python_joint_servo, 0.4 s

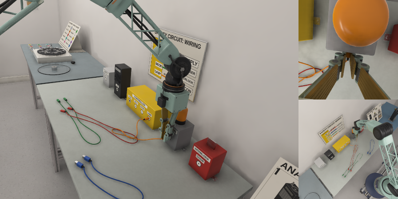R joints 49 46 84 0 49 -19, 616 -674 69, 2 -1 -100, -51 -86 0, 11. Torso joints 49. Base. Camera -106 -872 626, 82 34 -46, 43 -90 11
arm.servo_j([0.858, 0.804, 1.468, 0.008, 0.852, -0.331])
arm.gripper.move(0.011)
torso.move(0.049)
base.move(0.000, 0.000, 0.000)

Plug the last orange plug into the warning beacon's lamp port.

arm.servo_j([0.854, 0.812, 1.448, 0.013, 0.852, -0.333])
arm.gripper.move(0.000)
